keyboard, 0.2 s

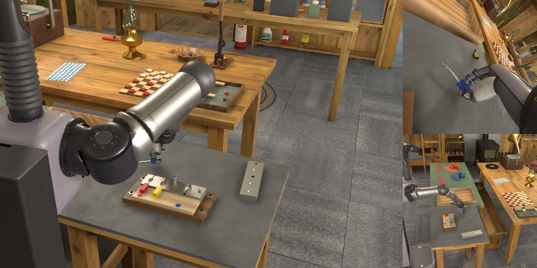R -124 787 1218, 0 100 -2, -38 2 93, 9, tips 13 27 104, 20 50 105, 5 49 105, -8 34 50. Base. Camera 816, 2 49 87, 100 -3 0

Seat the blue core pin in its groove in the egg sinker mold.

> d16 r23 s24 i1 e17 l1 x9
